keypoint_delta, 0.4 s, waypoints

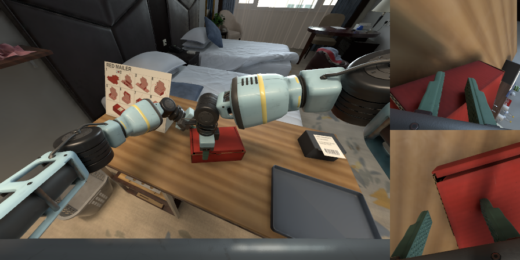R 39 438 306, 1 100 5, -2 -5 100, 68. L 33 477 456, 77 63 1, 63 -77 2, 30. Base. Head 0 47. Camera 529, 0 73 68, 100 0 0

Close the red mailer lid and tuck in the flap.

R500509514499490467499511476 L500500500 B500500500
